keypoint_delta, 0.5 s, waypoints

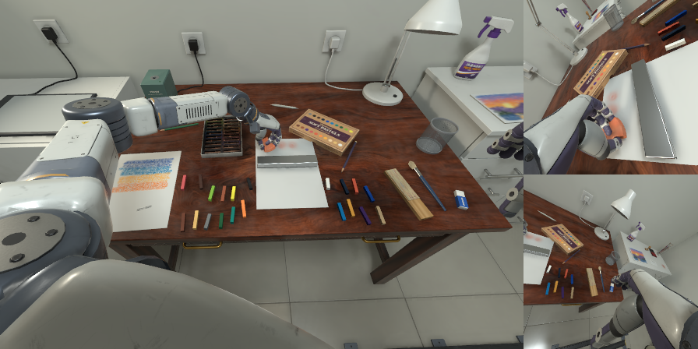R 337 245 196, 0 100 0, 47 0 88, 96, tips 15 -12 123, 21 106 124, 4 106 125, -13 107 122, -28 104 102. L 23 558 585, 0 100 0, -90 0 -43, 19, tips 15 -25 125, 21 -69 126, 5 -48 121, -12 -69 122, -17 -32 72. Base. Camera 1326, 0 78 63, 100 0 0

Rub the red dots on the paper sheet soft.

R500500501 L488501497504499502496499498t500498500i500502500m500496502r500501500l500500500 B500500500
